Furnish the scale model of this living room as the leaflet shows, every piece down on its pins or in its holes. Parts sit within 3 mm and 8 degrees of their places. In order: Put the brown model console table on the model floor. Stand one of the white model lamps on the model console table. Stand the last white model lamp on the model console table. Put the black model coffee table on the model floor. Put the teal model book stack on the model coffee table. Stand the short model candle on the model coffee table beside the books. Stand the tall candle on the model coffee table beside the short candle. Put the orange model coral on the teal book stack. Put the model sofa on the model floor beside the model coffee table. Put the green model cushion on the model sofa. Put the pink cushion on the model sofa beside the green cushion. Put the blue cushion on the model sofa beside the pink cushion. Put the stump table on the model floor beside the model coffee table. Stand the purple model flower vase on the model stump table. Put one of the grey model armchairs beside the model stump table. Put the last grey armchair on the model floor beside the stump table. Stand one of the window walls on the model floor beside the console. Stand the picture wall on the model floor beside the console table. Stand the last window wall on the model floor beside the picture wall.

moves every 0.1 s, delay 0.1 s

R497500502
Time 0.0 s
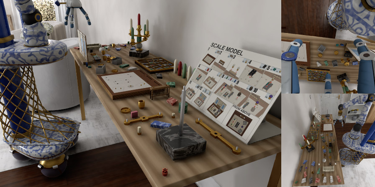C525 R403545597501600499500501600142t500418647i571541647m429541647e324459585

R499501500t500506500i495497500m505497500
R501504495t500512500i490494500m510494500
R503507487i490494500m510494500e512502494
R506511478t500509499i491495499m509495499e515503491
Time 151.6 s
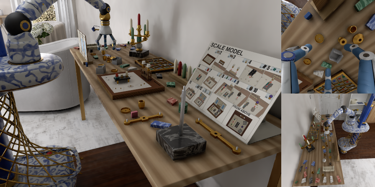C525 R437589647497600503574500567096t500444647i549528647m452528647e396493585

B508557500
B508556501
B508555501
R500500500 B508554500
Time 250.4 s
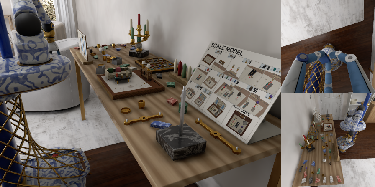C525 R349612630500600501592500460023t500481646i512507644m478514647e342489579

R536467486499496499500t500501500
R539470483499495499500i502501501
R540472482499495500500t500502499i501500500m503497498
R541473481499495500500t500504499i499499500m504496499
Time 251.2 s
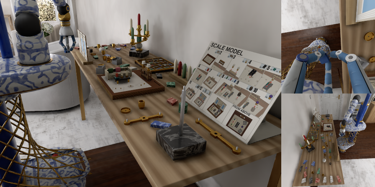C525 R384585615500600501597500474024t500481646i513507645m478513647e362466562

R542479479500494500500
R544485479502494500500t500504499i498499500m505495498
R546490477503494500500t500505498i498498499
R546494476504493500500t500504498i499499499
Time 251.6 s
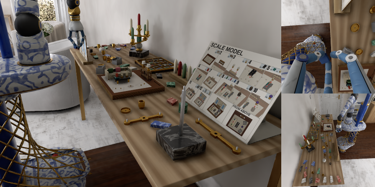C525 R403577605500600504599501483023t500481646i512507645m478514647e371460552

R547497476505492500500t500503499i501500500m503496498
R547498475505493500500t500502499i502501501m502496499
R547497475505493500500i503501501
R547497475505492500500i502501501
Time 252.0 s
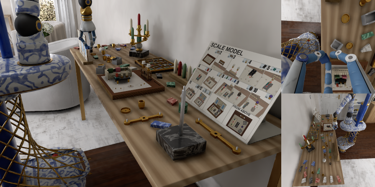C525 R424576594498599511600502494024t500481646i512507645m478514647e380458546

R546498475506492499500m502497499
R545499474507492499500t500503499i499500500m504496498
R543500471507492499500t500504499i498499499m505495498e522504496
R539501467509492499500e523504493
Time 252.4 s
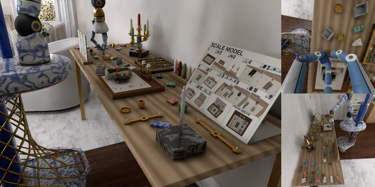C525 R444575582497598521600502507024t500481646i513508645m478513647e390459543

R534502464512491499500
R531504459514490499500t500503499i501500500m503496499
R529505457515490498500t500502499i502501501m502497499
R528506456516490497500
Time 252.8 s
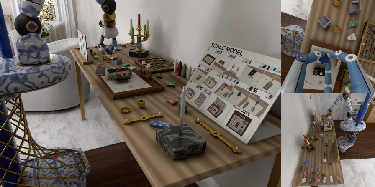C525 R458576565494592538598498520024t500481646i512507645m478513647e402461537

R528506456516490497500t500501499m502498499
R528506456516491497500t500501500i502501501
R526507457516491496500
R522510459516491495500t500503499i499500500m504497499e540529473
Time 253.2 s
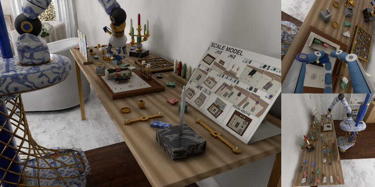C525 R470579546491580559594486532026t500480646i514508646m478514647e419468527

R519514460516492495500m503497499
R515517464515492494500t500502499i499500500m502497499
R511519466515492493500i501500500
R509521468515493492500i501501500m501498499
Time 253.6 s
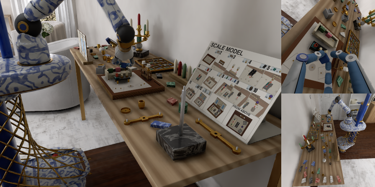C525 R478585529488565575587470540025t500481646i514508646m478514647e436482513

R509522470515494493500
R507523474513495494500t500501500i501501501
R506524479510496495500t500502499i500499500m503497499
R503521487506498496500t500504498i498498499m505496498
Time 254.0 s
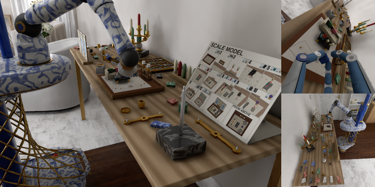C525 R481594517487549586579453539026t500480647i515509646m477514647e445500496

R501518494503499498500t500504499i498499499m504496499
R501513498t500503499
R500509499
R500504500t500502499
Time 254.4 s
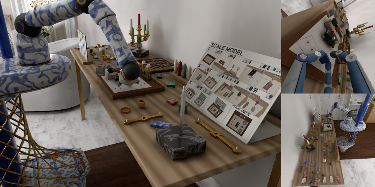C525 R482601514486546588577449539024t500481646i513508645m478514647e448511491

Ri501500500m502497499
Rt500501499
Rm501498499
Rt500501500i502501501
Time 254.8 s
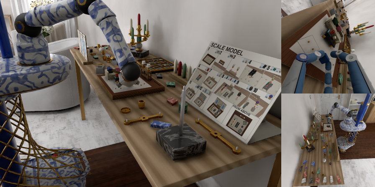C525 R482602514486546588577449539025t500480646i514508645m478513647e448512491

R500501500t500503499i499500500m503497499
R500503499t500506498i496498498m506495497
R500505499500499501500
R500506499t500504499i498499499m505495498e504509503
